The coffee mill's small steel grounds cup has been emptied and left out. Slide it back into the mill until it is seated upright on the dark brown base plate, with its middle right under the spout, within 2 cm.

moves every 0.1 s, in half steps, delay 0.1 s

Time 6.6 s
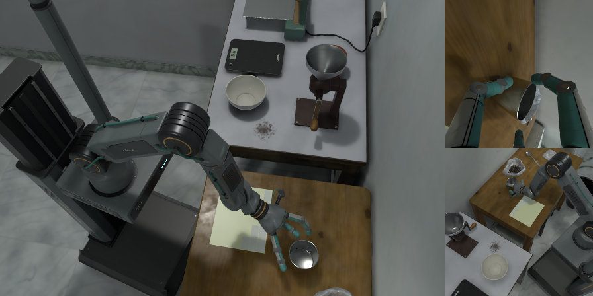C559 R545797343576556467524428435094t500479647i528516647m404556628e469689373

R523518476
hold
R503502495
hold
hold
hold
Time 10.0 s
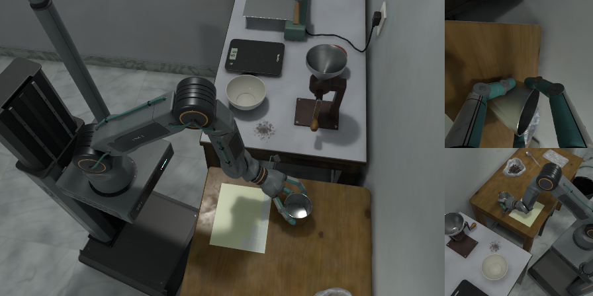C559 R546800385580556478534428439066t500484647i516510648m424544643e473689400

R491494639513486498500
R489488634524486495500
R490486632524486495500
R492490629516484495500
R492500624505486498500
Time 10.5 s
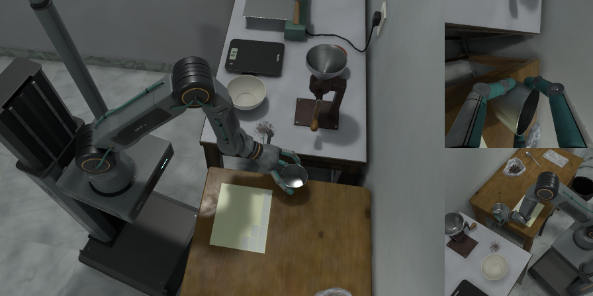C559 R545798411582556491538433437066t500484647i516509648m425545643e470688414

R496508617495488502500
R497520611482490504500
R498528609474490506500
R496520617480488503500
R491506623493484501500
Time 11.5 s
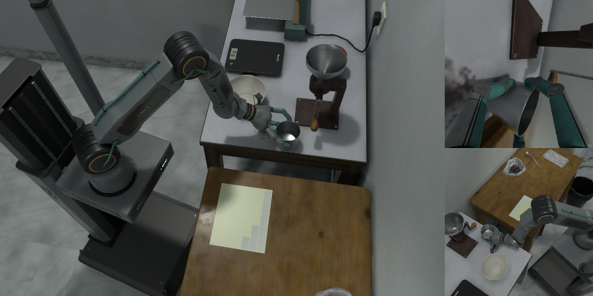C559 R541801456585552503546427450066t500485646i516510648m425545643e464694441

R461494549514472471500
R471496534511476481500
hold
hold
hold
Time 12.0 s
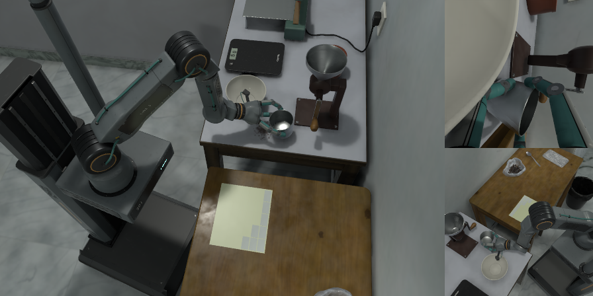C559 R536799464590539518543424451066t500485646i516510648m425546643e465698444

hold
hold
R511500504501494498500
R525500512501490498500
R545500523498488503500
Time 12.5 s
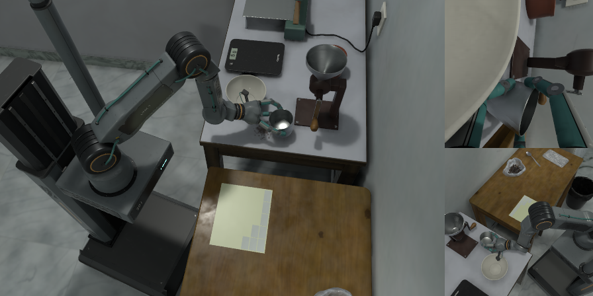C559 R536799465590539520544424453066t500485646i516510648m425545643e466698443

R557500530495490509500
R568496534489494519500
R575494538485500526500
R578492541487506527500
R577494543489510524500
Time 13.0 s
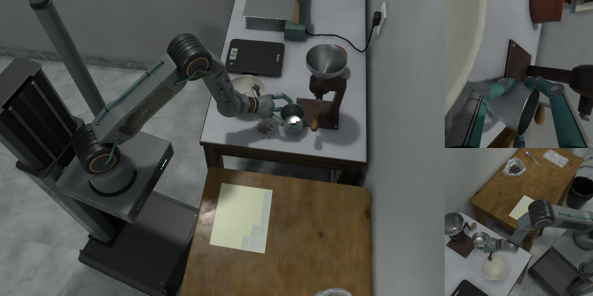C559 R549799471585549519553426459066t500485646i516510647m424544643e466697442

R575498547493512517500
R576500545497514510500
R572502543500514504500
R567502540501514503500
R558502535
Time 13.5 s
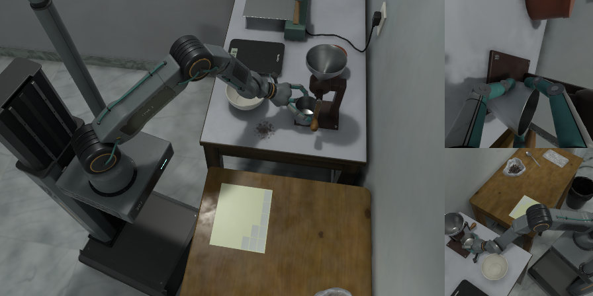C559 R563799480582556510554428457065t500485646i516510647m424544643e468704446

R549504527502508501500
R534504517
R518504508
hold
hold
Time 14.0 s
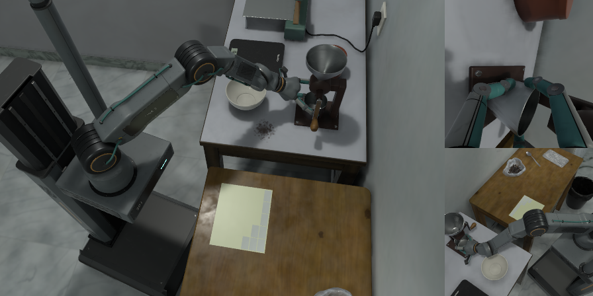C559 R570799484583556508553428455065t500485646i516510647m424544643e469710448

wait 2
Rt500489500i509505500m497502498
Rt500488498i509505499m485509489
Rt500490496i508505498m483510488
Rt500489499i510506499
Rt500495502i510506501m497501499
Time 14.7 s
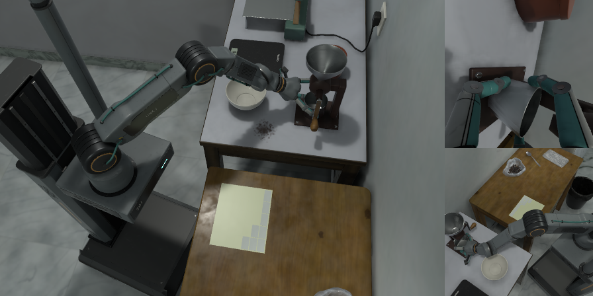C559 R570800484582556508553429455089t500474643i524515646m410553633e469710448

Rt500499503i508504501m504497504
Ri504501501m506496506
hold
hold
Rm501499501
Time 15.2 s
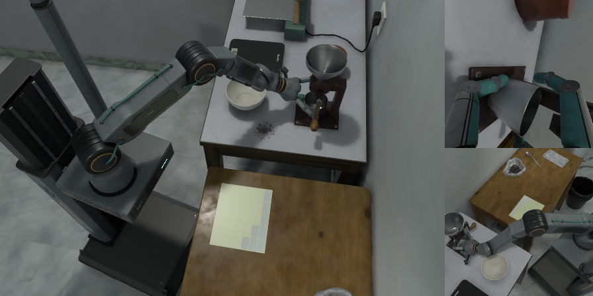C559 R570800484582556508553429454095t500471646i533519647m413551637e469710447

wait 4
R497498496
hold
hold
R499496497
hold
hold
R499498497
R497496498
R484490500
R469480503
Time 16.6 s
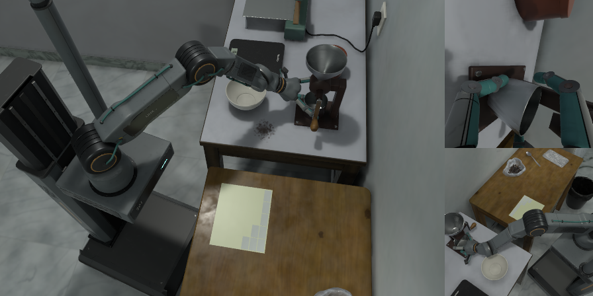C559 R570799483582556508553429454095t500471646i533519647m414550637e469710447

R447468505
R430458502
R420456503
R418454502
R422460504
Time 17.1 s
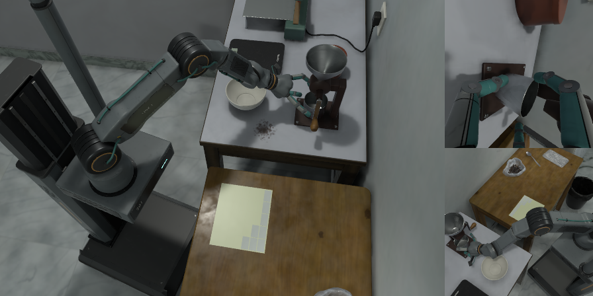C559 R559793484582556508553428454095t500471646i533519647m414550637e463699448

R431464505
R451476502
hold
R487494499
hold
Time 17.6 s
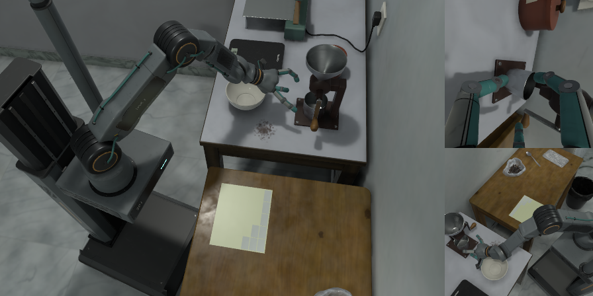C559 R548788485582556508553428454095t500471646i533519647m414550637e457692449

hold
hold
hold
hold
hold
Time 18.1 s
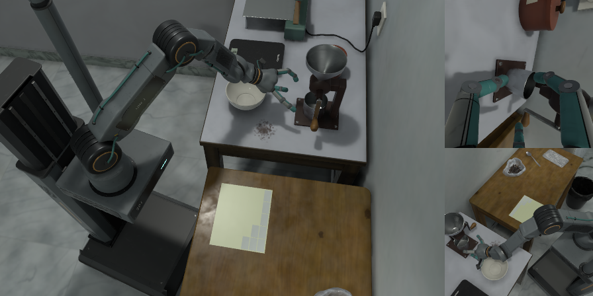C559 R548788485582556508553428455095t500471646i533519647m414550637e457692449

hold
hold
hold
hold
hold
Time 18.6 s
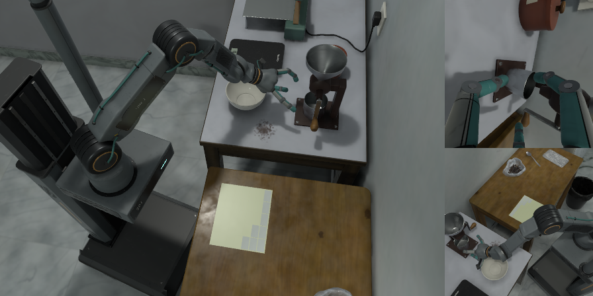C559 R548788485582556508553429454095t500471646i533519647m414550637e457692449

done
